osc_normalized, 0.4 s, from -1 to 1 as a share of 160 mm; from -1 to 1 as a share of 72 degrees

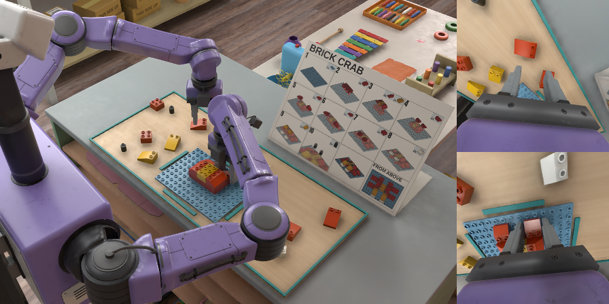R 505 -47 33, 0 0 -100, 11 -99 0, 38. L 573 130 69, 0 1 -100, 74 -67 0, 46. Base. Camera -112 -772 1004, 47 55 -68, 76 -65 0

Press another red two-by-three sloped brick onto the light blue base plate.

[0.000, 0.000, 0.023, 0.000, 0.000, 0.000, 0.18, 0.000, 0.000, 0.000, 0.000, 0.000, 0.000, 0.01, 0.000, 0.000, 0.000]
